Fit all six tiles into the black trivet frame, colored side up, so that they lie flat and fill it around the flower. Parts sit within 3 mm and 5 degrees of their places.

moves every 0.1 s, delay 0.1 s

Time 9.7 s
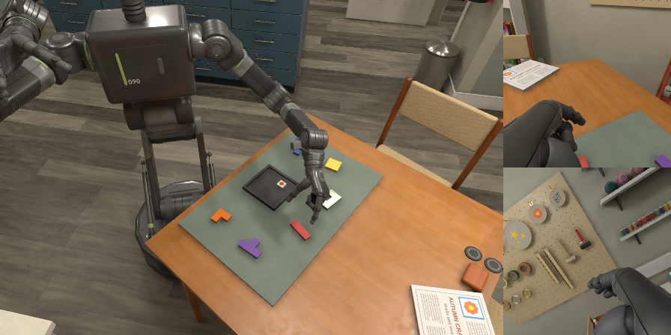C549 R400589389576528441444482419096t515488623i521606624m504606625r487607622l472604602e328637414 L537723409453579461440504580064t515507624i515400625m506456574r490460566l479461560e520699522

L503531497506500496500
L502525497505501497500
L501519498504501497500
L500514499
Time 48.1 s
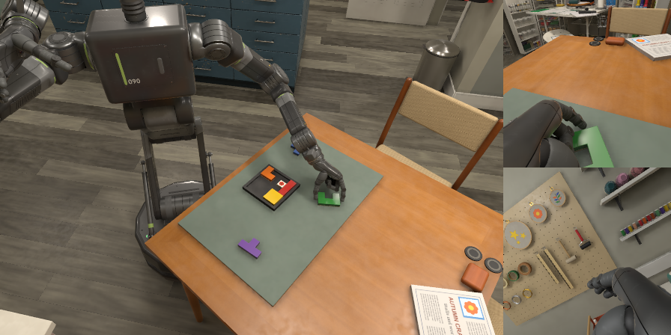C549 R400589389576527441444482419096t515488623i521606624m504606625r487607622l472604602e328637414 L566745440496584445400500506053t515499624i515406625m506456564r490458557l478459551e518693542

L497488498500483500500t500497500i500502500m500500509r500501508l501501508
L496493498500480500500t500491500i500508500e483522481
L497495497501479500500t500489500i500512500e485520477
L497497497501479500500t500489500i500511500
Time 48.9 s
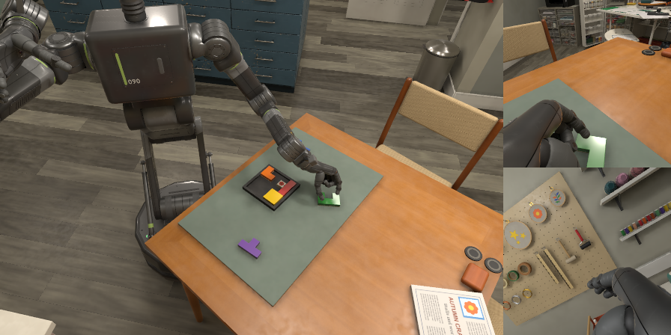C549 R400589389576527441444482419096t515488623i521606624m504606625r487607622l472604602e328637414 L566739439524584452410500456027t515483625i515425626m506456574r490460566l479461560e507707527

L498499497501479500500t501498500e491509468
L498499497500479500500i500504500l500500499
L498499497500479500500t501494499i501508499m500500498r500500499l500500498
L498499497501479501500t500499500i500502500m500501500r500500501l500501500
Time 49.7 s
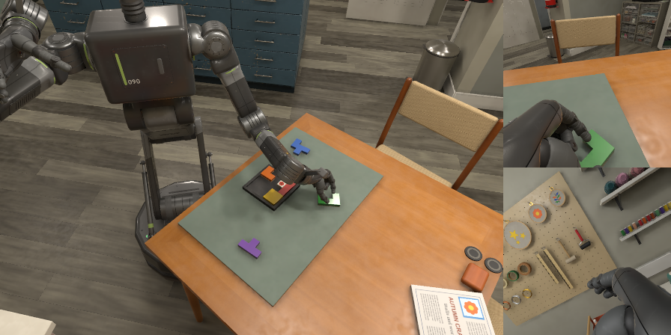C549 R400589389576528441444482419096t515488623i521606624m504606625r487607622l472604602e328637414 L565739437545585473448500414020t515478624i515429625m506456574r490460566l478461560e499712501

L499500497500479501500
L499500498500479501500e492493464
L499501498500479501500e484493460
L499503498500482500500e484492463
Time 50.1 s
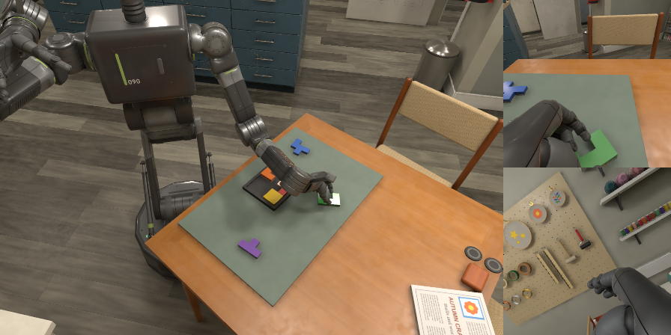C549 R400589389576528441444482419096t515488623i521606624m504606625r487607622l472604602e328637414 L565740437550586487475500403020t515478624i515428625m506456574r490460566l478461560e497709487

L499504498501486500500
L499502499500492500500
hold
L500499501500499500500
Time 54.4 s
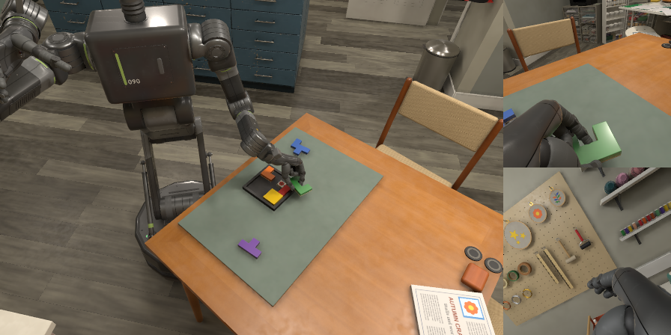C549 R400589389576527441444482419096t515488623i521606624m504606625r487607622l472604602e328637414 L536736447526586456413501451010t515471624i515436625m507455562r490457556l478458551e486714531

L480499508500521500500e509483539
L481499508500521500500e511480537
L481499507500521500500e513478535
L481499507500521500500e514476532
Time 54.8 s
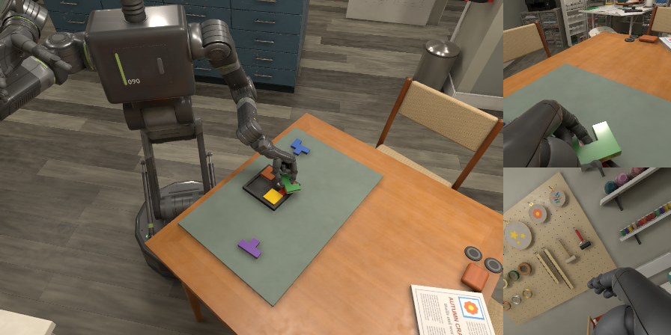C549 R400589389576527441444482419096t515488623i521606624m504606625r487607622l472604602e328637414 L528736450512586450402501478010t515471624i515436625m507455562r490457556l478458551e489707546

L481499507500521500500e516474530
L481500507500521500500e518472528
L482500506500521501500
L482500506500521501500
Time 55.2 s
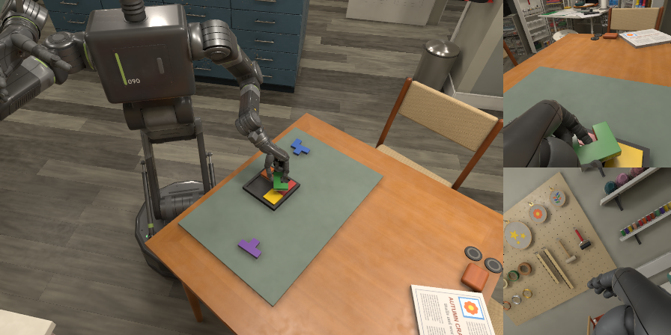C549 R400589389576527441444482419096t515488623i521606624m504606625r487607622l472604602e328637414 L520736453498586449400501507010t515471624i515436625m507455562r490457556l478458551e496697558

L482500506499521500500
L482501506499521500500
L482501505500521500500e525470510
L483502505500521500500e528470505
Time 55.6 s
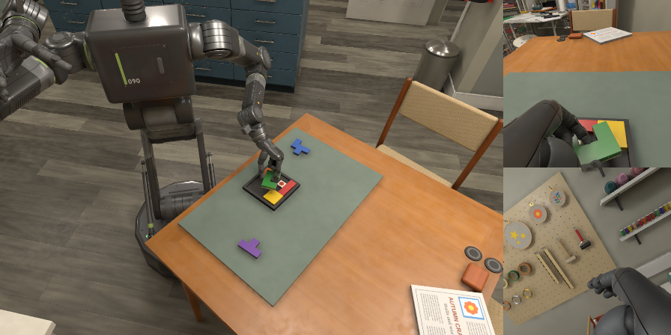C549 R400589389576527441444482419096t515488623i521606624m504606625r487607622l472604602e328637414 L512736455483586451406501535010t515471624i515436625m507455562r490457556l478458551e503686566

L484503505500521500500
L485504504500520500500
L488505503500515500500
L492506502500509501500
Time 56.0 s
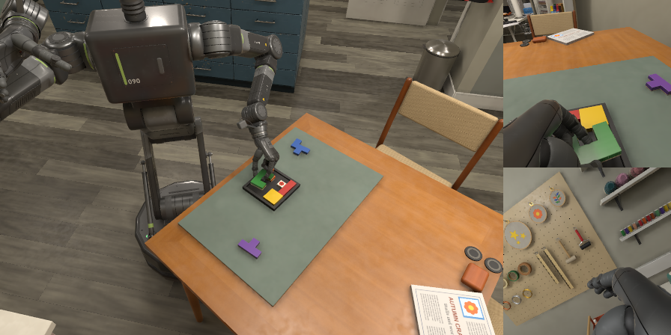C549 R400589389576527441444482419096t515488623i521606624m504606625r487607622l472604602e328637414 L505738458470586458420501560010t515471624i515436625m507455562r490457556l478458551e514675567

L496504501
L499501500500501500500
L499499499
hold
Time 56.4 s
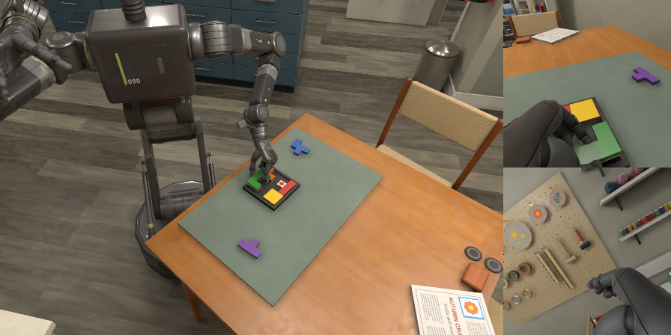C549 R400589389576527441444482419096t515488623i521606624m504606625r487607622l472604602e328637414 L503740458466586461425500566010t515471624i515436625m507455562r490457556l478458551e516673566

hold
hold
hold
L500500498
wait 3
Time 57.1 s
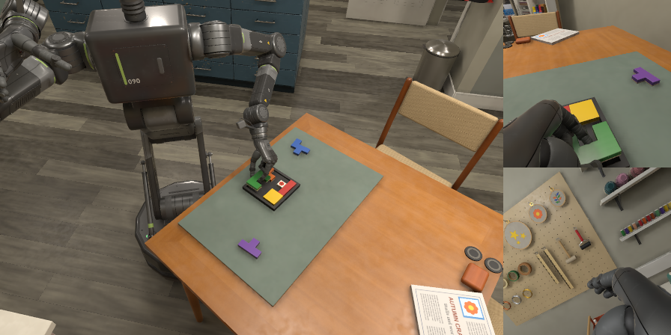C549 R400589389576527441444482419096t515488623i521606624m504606625r487607622l472604602e328637414 L503740458466586461425501566010t515471624i515436625m507455562r490457556l478458551e516673566

hold
L500501499501501499500
L500503499
L500504498502501499500
L500504498503500498500
L499504498504500496500
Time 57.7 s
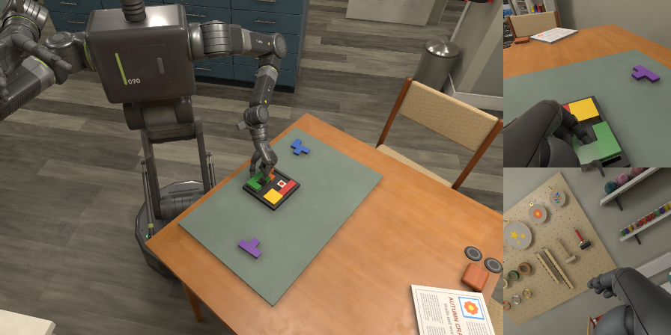C549 R400589389576527441444482419096t515488623i521606624m504606625r487607622l472604602e328637414 L503741458467586462426500567010t515471624i515436625m507455562r490457556l478458551e516674565

L499503499504500496500
L499502499503501497500
L499502499503501498500t500490497i501509497
Lt500497499i500503499
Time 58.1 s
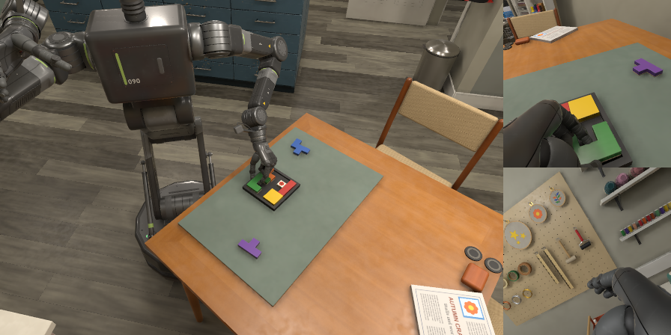C549 R400589389576527441444482419096t515488623i521606624m504606625r487607622l472604602e328637414 L503743458471590467426501567010t515471624i515436625m507455562r490457556l478458551e517675563

Lt500501500i500499500
Lt500502500i500499500
Lt500502500i500499500
Lt500503500i500498500
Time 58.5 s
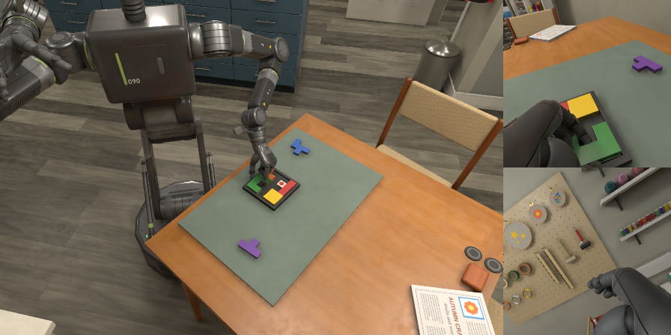C549 R400589389576527441444482419096t515488623i521606624m504606625r487607622l472604602e328637414 L503743458471590468426500568013t515473624i515434625m507455562r490457556l478458551e518676562

Li500497500m500501504r500500503l500502503
Lm500501506r500501504l500501503
Lr500502507l501502506
Lm500500504l500500504
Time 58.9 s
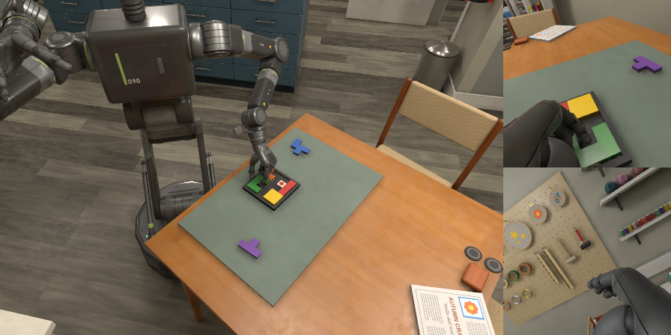C549 R400589389576527441444482419096t515488623i521606624m504606625r487607622l472604602e328637414 L503743458471590468426500568016t515475624i515432625m507456566r490458558l478459553e518676562

Lr500500504
Lm500500502r500500502l500500502
Lm500500502r500500502
hold
L500494498m500500502r500500502l501500501
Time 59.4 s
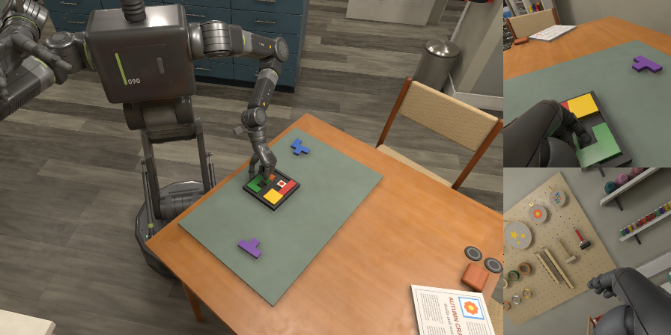C549 R400589389576527441444482419096t515488623i521606624m504606625r487607622l472604602e328637414 L503743458471590468426500568016t515476624i515431625m507457570r490459564l478460558e518676562

L499485496m499500502e508494497
L499479490500503500500m499500502l500501501e519488490
L499479481500510500500m500500502l500501501e532482477
L500483473499516500500t500506500i500494500m500500502e541477465
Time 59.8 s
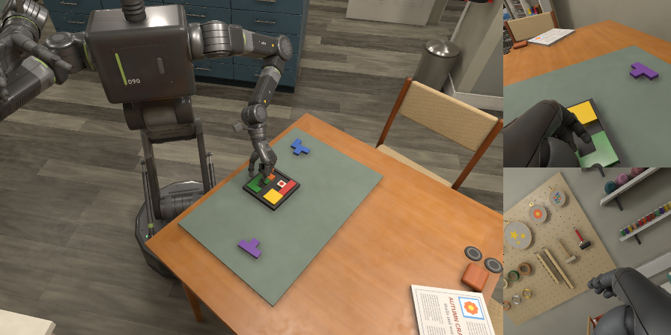C549 R400589390576527441444482419096t515488623i521606624m504606625r487607622l472604602e328637414 L502737456470590469428500569016t515476624i515431625m506457572r490459566l478460559e521673561

L499488468499519501500t500511500i500488500e543475457
L499492467500520502500t500515500i500485500
L498494467500520502500
L497496468499520501500
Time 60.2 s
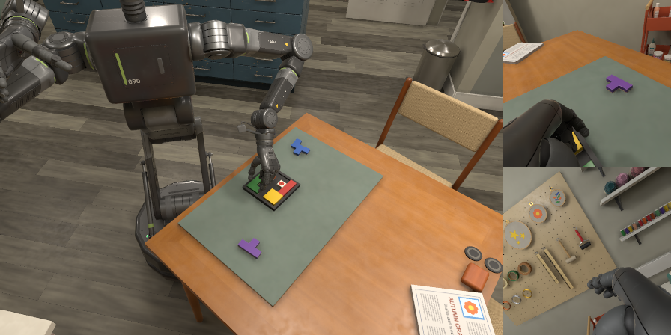C549 R400589389576527441444482419096t515488623i521606624m504606625r487607622l472604602e328637414 L502733444462590477448500586034t515487624i515419625m506457574r490459566l478461560e537664545

L498497470499518501500
L499498472499517501500
L500499474500516501500e507498470
L499499474500516501500e503505474
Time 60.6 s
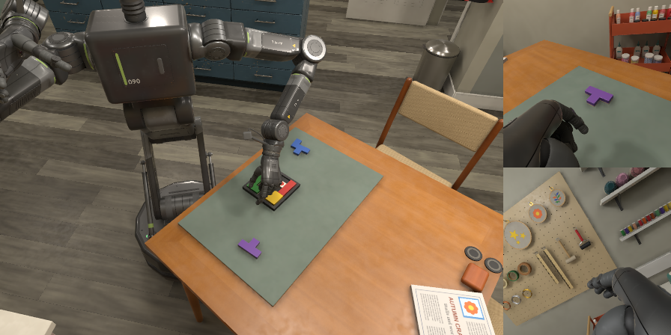C549 R400589389576528441444482419096t515488623i521606624m504606625r487607622l472604602e328637414 L501733433456589487471500596040t515491624i515416625m506457574r490459566l478461560e546656527

L498499473500516501500
L498499471499517501500
L498500470499518501500
L497500468499519501500
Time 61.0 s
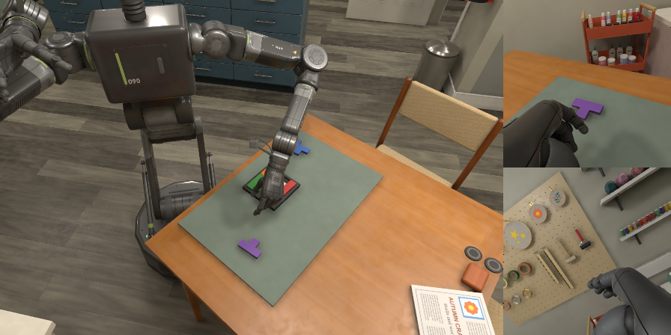C549 R400589389576528441444482419096t515488623i521606624m504606625r487607622l472604602e328636414 L501733422453588497493499600040t515491624i515416625m506457574r490459566l478461560e547659517

L497500468500520501500
L497501468500521501500
L497501468500521501500
L496502469500520501500
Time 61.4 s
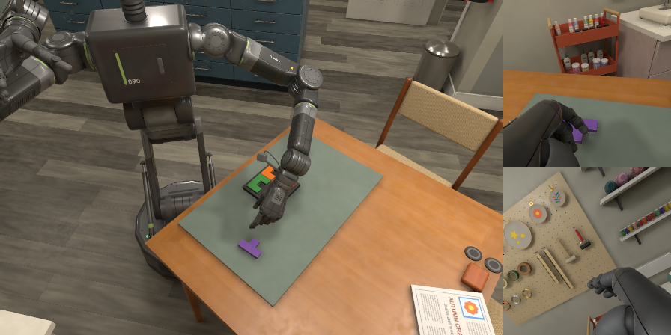C549 R400589389576528441444482419096t515488623i521606624m504606625r487607622l472604602e328636414 L500734410452587511520499598040t515491624i515416625m506457574r490459566l478461560e542671504

L496503469500520501500
L497506470500520501500
L497507472500519501500
L497509477500517500500
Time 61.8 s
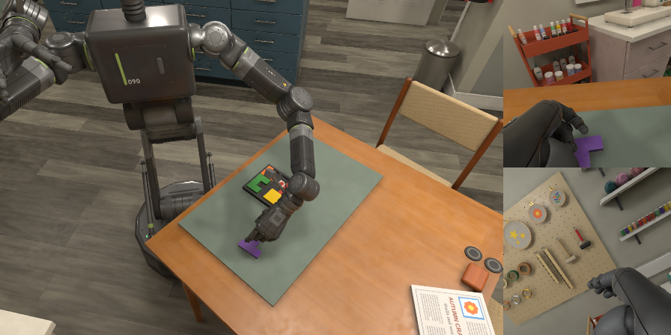C549 R400589389576528441444482419096t515488623i521606624m504606625r487607622l472604602e328636414 L499736398455586524546500589040t515491624i515416625m506457574r490459566l478461560e533680485

L497510483500513500500
L499510491500507500500
L500507497500503500500
L500503500
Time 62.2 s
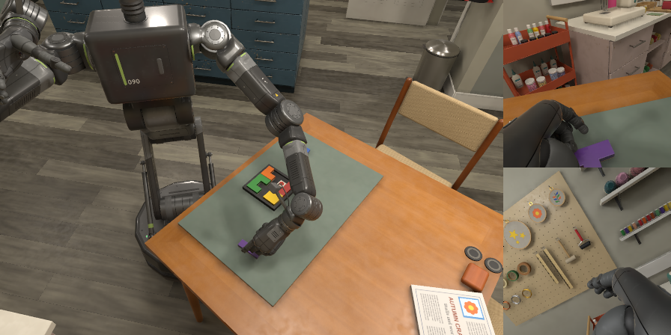C549 R400589389576528441444482419096t515488623i521606624m504606625r487607622l472604602e328636414 L499740392458585531559500580040t515491624i515416625m506457574r490459566l478461560e524681469

L500500500500500499500
hold
hold
L499499501
hold
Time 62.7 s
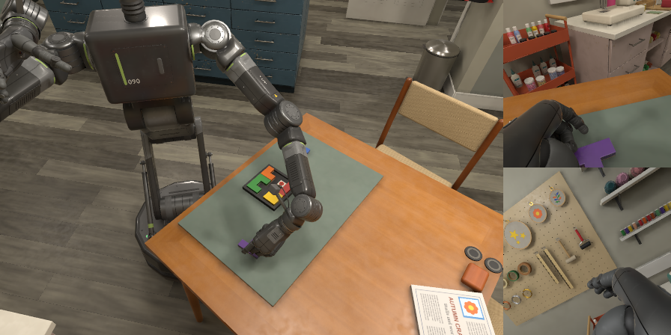C549 R400589389576528441444482419096t515488623i521606624m504606625r487607622l472604602e328636414 L499741392459586531560500580040t515491624i515416625m506457574r490459566l478461560e523681468

L500502501
L500507501
L500511501
L500511501
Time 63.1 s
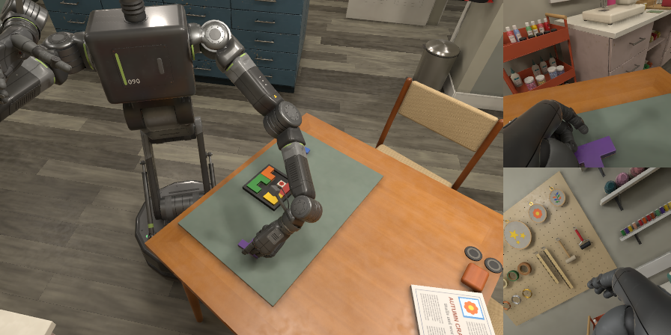C549 R400589389576528441444482419096t515488623i521606624m504606625r487607622l472604602e328636414 L499743392459586531560500580040t515491624i515416625m506457574r490459566l478461560e522681468

L501509501t500497500i500502500
L500506501t500492500i500506500m500500499r500500499l501500499
L500503501t500498500i500501500m500499500r500501500l501500500
L500501501t500494500i500505500m500500499r500500499l500500499
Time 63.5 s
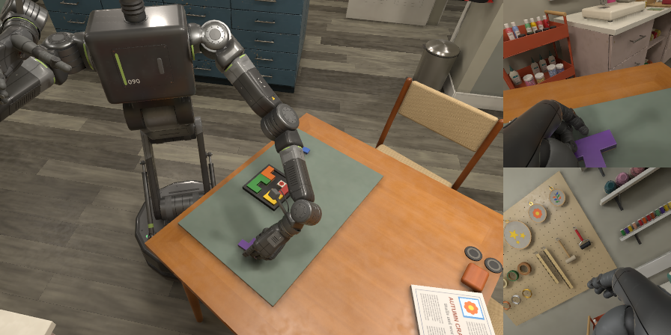C549 R400589389576528441444482419096t515488623i521606624m504606625r487607622l472604602e328636414 L499746392459586531560500580034t515487624i515419625m506457574r490459566l479461559e520682466

Lt500502500i500499500m500500501r500500501l500500501
hold
Lt500502500i500504500
hold
hold
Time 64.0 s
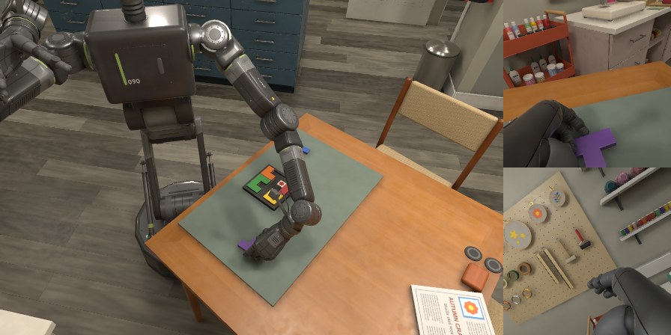C549 R400589389576528441444482419096t515488623i521606624m504606625r487607622l472604602e328636414 L499747392459586531560500580034t515488624i515421625m506457574r490460567l479461560e520682466

Lt500498500i500501500r500500499
Lt500493499i500505499m500500499r500500498l500500499
Lt501488499i501510499m500500497r500500497l501500497
Lt501487498i501512498r500500497
Lt501486499i502514498m500500497r500500497
Lm500500497r500500497l501500497
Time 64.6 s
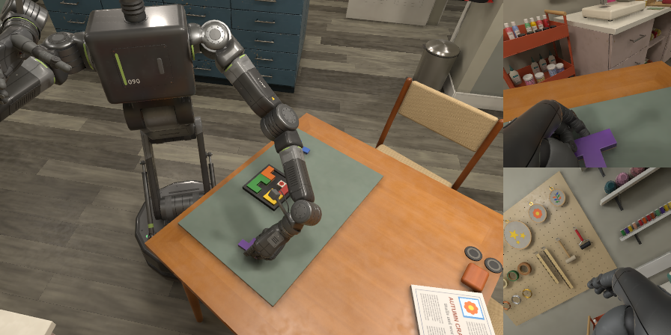C549 R400589389576528441444482419096t515488623i521606624m504606625r487607622l472604602e328636414 L499747392459586531560500580030t515485624i515424625m506457572r490460563l479461557e520682466

Li501514498m500500497r500500497
Lt501486498m500500497r500500497
Lm500500497r500500497l500500498
hold
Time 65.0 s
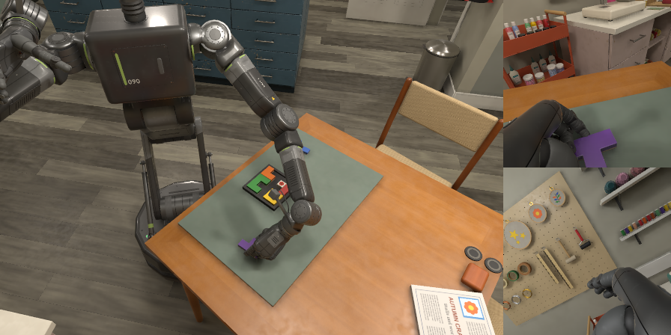C549 R400589389576528441444482419096t515488623i521606624m504606625r487607622l472604602e328636414 L499747392459586531560500580030t515485625i515424625m506456568r490460560l480461555e520682466

Lm500500497r500499497l500500498
L499498502
Lm500500497l500499499
hold
Lm500499498r499499499l500499499
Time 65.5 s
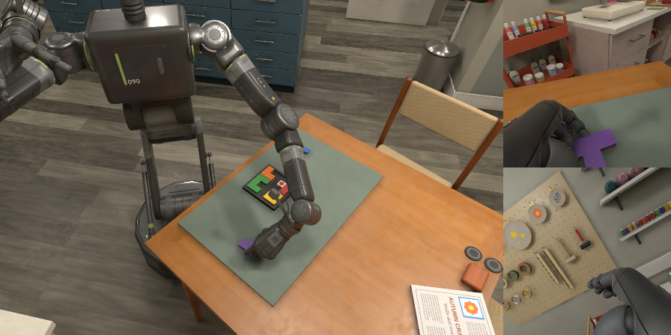C549 R400589389576528441444482419096t515488623i521606624m504606625r487607622l472604602e328636414 L499747393459586531560500580029t515485624i515424625m506456565r491459557l479461552e520682467

hold
hold
L500491502t500487498m500499500r500498499l500499499
L501484505500499500500
L504481510500493500500
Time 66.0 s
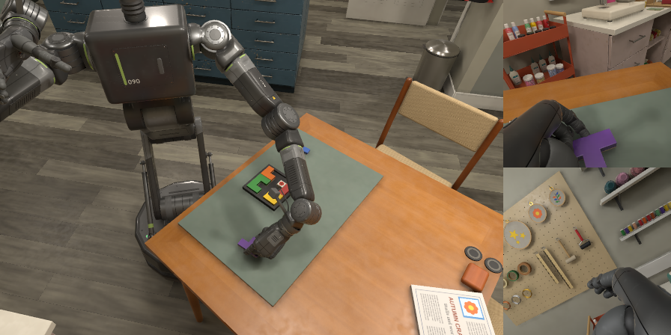C549 R400589389576528441444482419096t515488623i521606624m504606625r487607622l472604602e328636414 L499745393459586531560500580030t515485624i515424625m506455563r490457556l478459551e521682467

L505485514500486500500
L506488518500481500500
L506490519500479501500
L506492519500479501500e524491544
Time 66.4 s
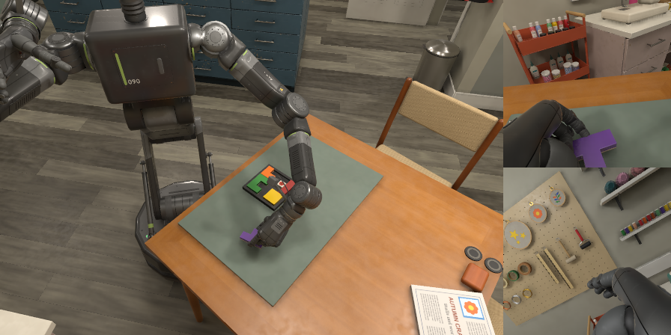C549 R400589389576527441444482419096t515488623i521606624m504606625r487607622l472604602e328636414 L501740398454586522543499590030t514485624i515424625m506455563r490457556l478459551e529682480

L505494519500479501500
L505495519500479500500
L505496519500479500500
L505496519500479500500
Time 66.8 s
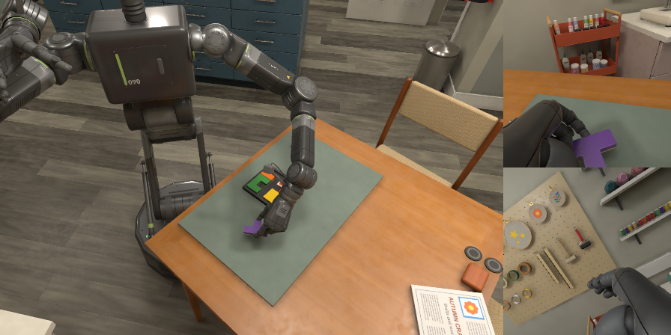C549 R400589389576528441444482419096t515488623i521606624m504606625r487607622l472604602e328637414 L503738404450586508515499599030t514485624i515424625m506455563r490457556l478459551e538678497

L505497519500479500500
L505497519500479500500
L504497519500479501500
L503497519500480501500
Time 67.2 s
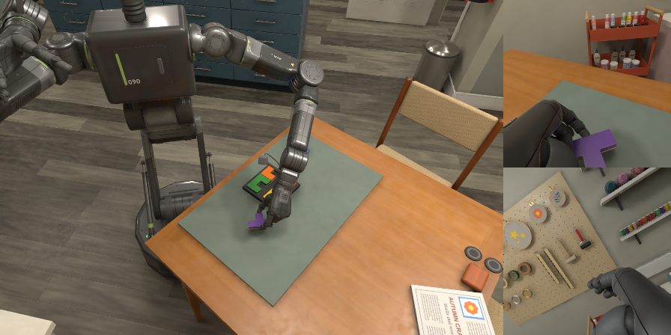C549 R400589389576528441444482419096t515488623i521606624m504606625r487607622l472604602e328637414 L506737411450586493487500599030t514485624i515424625m506455563r490457556l478459551e543669509

L503497519500480501500
L503497518500479500500
L504498518500479500500
L505498518500478500500
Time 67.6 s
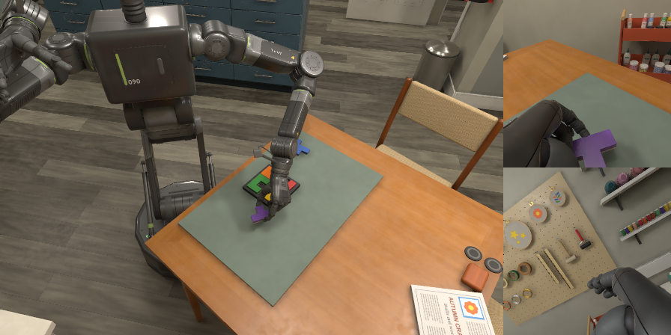C549 R400589389576528441444482419096t515488623i521606624m504606625r487607622l472604602e328637414 L507736418453586480460500592030t514485624i515424625m506455563r490457556l478459551e544666519

L505498518500479500500
L504498518500479500500
L504499517500479500500
L504499517500478500500
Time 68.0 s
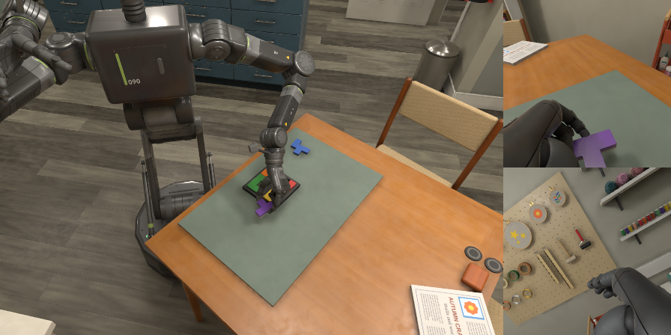C549 R400589389576527441444482419096t515488623i521606624m504606625r487607622l472604602e328637414 L510735425460585467436500577030t514485624i515424625m506455563r490457556l478459551e539673531

L504499517500478500500
L504500518501479500500
L504500517501479500500
L503500516501479500500
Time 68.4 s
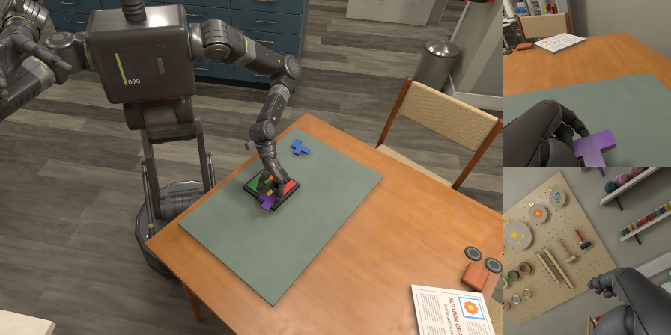C549 R400589389576527441444482419096t515488623i521606624m504606625r487607622l472604602e328637414 L512735432471585457416500555030t514485624i515424625m506455563r490457556l478459551e529683541

L503500516500479500500
L503500517500479499500
L503500516501479499500
L503500516501479500500
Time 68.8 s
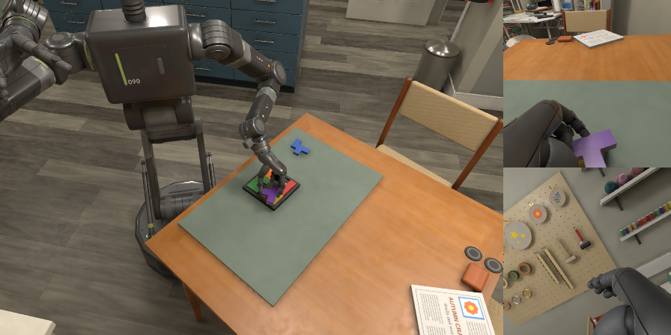C549 R400589389576527441444482419096t515488623i521606624m504606625r487607622l472604602e328637414 L514735438485586450404500529030t514485624i515424625m506455563r490457556l478459551e516692546

L503500515500479500500e472518502
L503501515500479500500e473516501
L503501515500480500500e473515498
L503500515500480500500e472515497
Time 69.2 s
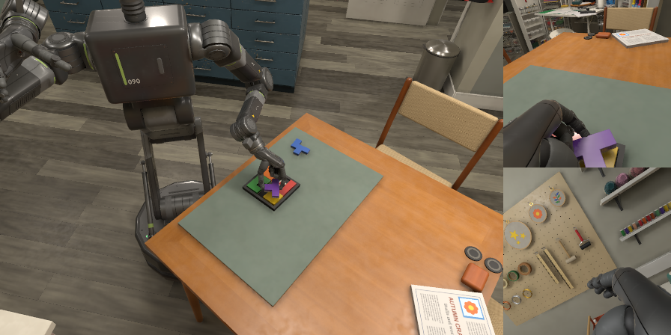C549 R400589389576527441444482419096t515488623i521606624m504606625r487607622l472604602e328637414 L516736445500586448400500500030t514485624i515424625m506455563r490457556l478459551e504700548

L503500515500479500500e473515495
L503500515501479500500e474515492
L503501514501479500500e475514491
L504502514501479500500e476512490
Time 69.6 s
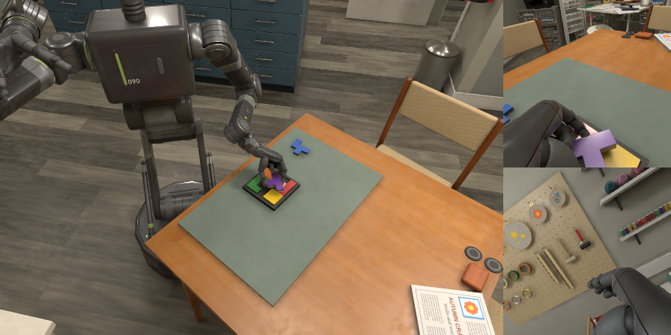C549 R400589389576527441444482419096t515488623i521606624m504606625r487607622l472604602e328637414 L518736451514586450404500472030t514485624i515424625m506455563r490457556l478459551e494705546

L504502514500479500500e478511489
L504502514500479500500e479511487
L503502513500479500500e480511486
L503502512500479500500
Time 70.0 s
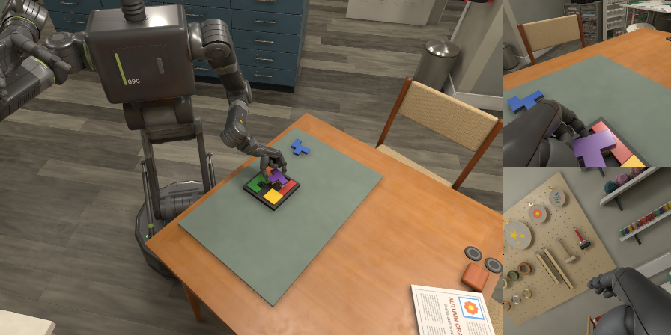C549 R400589389576527441444482419096t515488623i521606624m504606625r487607622l472604602e328637414 L520737457528586456416499446030t514485624i515424625m506455563r490457556l478459551e485710542

L503503511501480500500
L503505508501484500500
L502505506501490500500
L501504504500495500500
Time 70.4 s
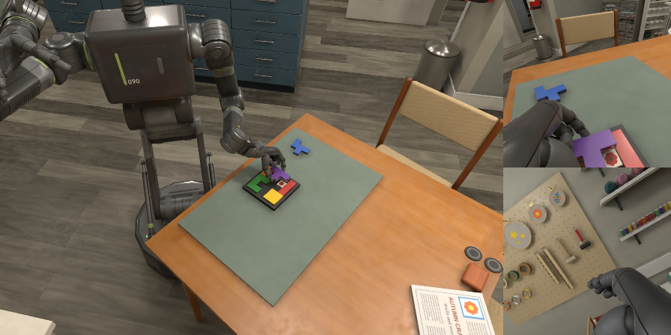C549 R400589389576527441444482419096t515488623i521606624m504606625r487607622l472604602e328637414 L522738461537586465432500427030t514485624i515424625m506455563r490457556l478459551e478713536

hold
hold
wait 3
L501499499
L501500498
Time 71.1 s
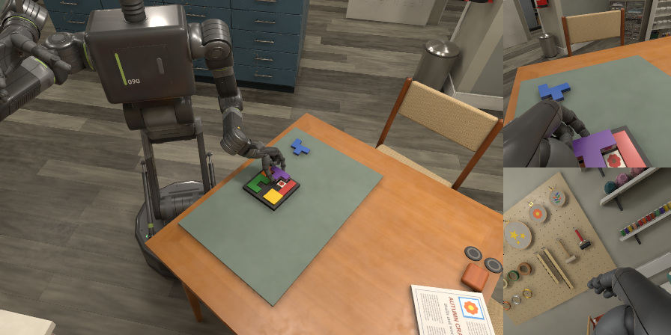C549 R400589389576527441444482419096t515488623i521606624m504606625r487607622l472604602e328637414 L522739462538586466434500425030t514485624i515424625m506455563r490457556l478459551e476714536

hold
hold
hold
L501500500500500499500
L501501500501500498500
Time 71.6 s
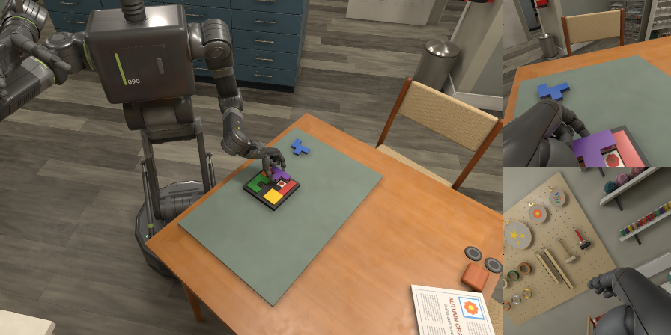C549 R400589389576527441444482419096t515488623i521606624m504606625r487607622l472604602e328637414 L522739462538586466434500425030t514485624i515424625m506455563r490457556l478459551e476714535

L501503500
L500504499500499499500
L500505499
L500505500
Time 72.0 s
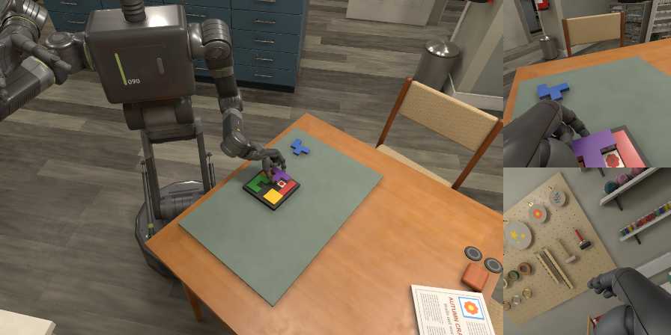C549 R400589389576527441444482419096t515488623i521606624m504606625r487607622l472604602e328637414 L522741462540585466434501425030t514485624i515424625m506455563r490457556l478459551e476714535

L500505500
L500504500
Lt501492499i501508499
Lt500499500i500501500
